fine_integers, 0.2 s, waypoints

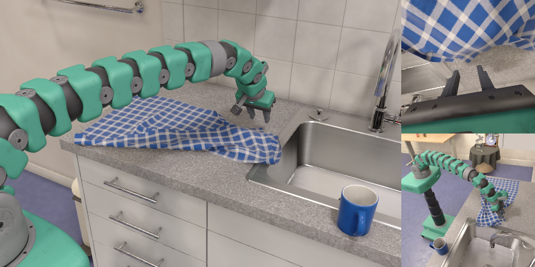R 876 -194 57, 47 -2 -88, 4 100 0, 41. Camera -257 -625 713, 74 43 -51, 49 -87 -1
87645,-19358,5683,470,26554,-130,4052

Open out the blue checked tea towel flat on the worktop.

87866,-19209,4896,229,26372,-106,3752
